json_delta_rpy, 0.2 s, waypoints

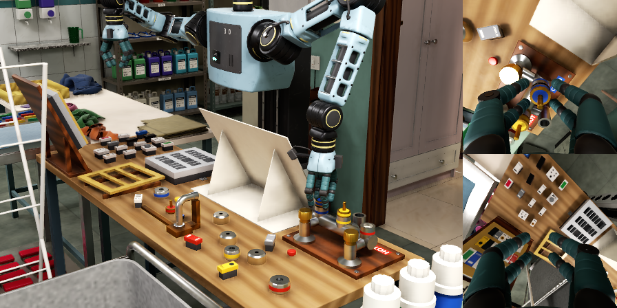R 321 -400 355, 0 0 -100, -71 71 0, 27, tips 19 -22 131, 19 22 131, -19 22 131, -19 -22 131. L 113 489 108, 0 0 -100, -81 -58 0, 32, tips 18 25 130, 19 -24 131, -19 -24 131, -19 24 131. Base. Camera 1010 1592 684, -47 -83 -31, -87 50 -1

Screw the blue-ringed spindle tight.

{"right": {"position": {"x": 0.0, "y": 0.1, "z": 0.1}, "rotation": {"roll": 0.0, "pitch": 0.1, "yaw": 0.0}, "thumb": {"thumb_x": 0.0, "thumb_y": -0.1, "thumb_z": 0.0}, "index": {"index_x": 0.0, "index_y": -0.1, "index_z": 0.1}, "middle": {"middle_x": 0.0, "middle_y": -0.1, "middle_z": 0.1}, "ring": {"ring_x": 0.0, "ring_y": 0.1, "ring_z": 0.1}}, "left": {"position": {"x": -0.4, "y": 0.5, "z": -0.1}, "grip": 0.31, "thumb": {"thumb_x": -0.4, "thumb_y": 0.9, "thumb_z": 1.0}, "index": {"index_x": 0.0, "index_y": -1.5, "index_z": 0.0}, "middle": {"middle_x": 0.0, "middle_y": -1.7, "middle_z": 0.0}, "ring": {"ring_x": 0.0, "ring_y": 1.9, "ring_z": 0.0}}, "base": {"forward": -0.2, "left": -0.1, "turn_left": 0.0}}
